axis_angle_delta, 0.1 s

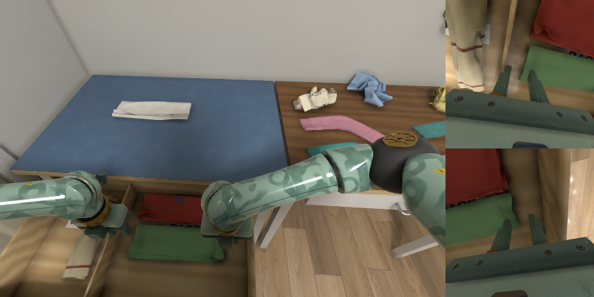R 346 8 709, 0 -4 -100, 2 -100 4, 32. L 339 301 712, 0 -5 -100, 5 -100 5, 32. Base. Head 5 50. Camera 181 7 1279, 64 6 -77, 9 -100 0

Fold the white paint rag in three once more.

right position: 0.1 -0.1 0.9; gripper: 3.7
left position: 0.1 0.0 1.0; rotation: 0.63 -0.50 -0.59 0.8; gripper: 7.2
base: 0.0 0.0 0.0
